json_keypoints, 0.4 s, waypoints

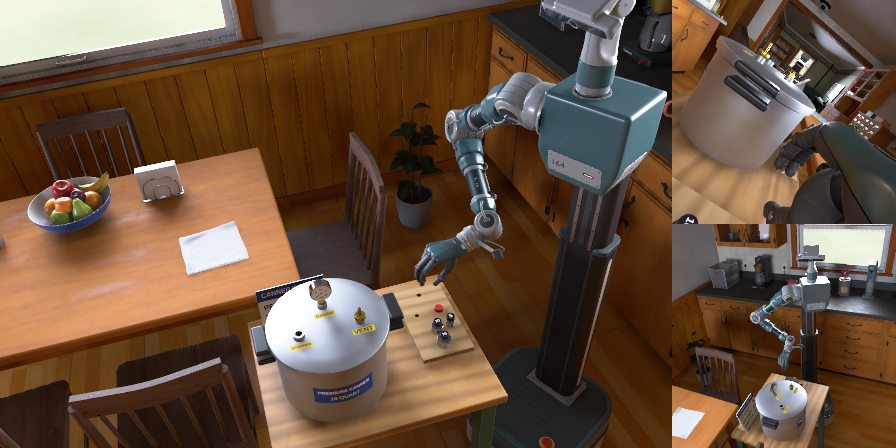R 303 -238 866, 46 -16 -87, 80 -34 48, 34, tips 15 23 124, 24 72 125, 6 72 125, -10 40 66, -21 39 59. Base. Camera 1223 571 2089, -47 -62 -63, -75 66 -9
{"arm": {"points": [248.1, -218.7, 971.3, 281.0, -229.0, 853.1, 324.7, -247.7, 879.4], "thumb": [15.1, 23.1, 123.9], "index": [23.6, 72.4, 125.2], "middle": [6.3, 72.4, 124.9], "ring": [-9.9, 40.1, 65.7], "little": [-21.5, 39.2, 59.3]}, "base": [0.0, 0.0, 0.000]}

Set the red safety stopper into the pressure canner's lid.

{"arm": {"points": [200.8, -214.3, 903.7, 213.8, -218.4, 780.8, 266.4, -237.8, 801.5], "thumb": [14.8, 19.2, 124.4], "index": [23.5, 73.9, 125.7], "middle": [6.3, 74.2, 125.4], "ring": [-9.9, 40.2, 66.2], "little": [-20.7, 39.3, 59.0]}, "base": [-0.1, 0.0, 0.000]}
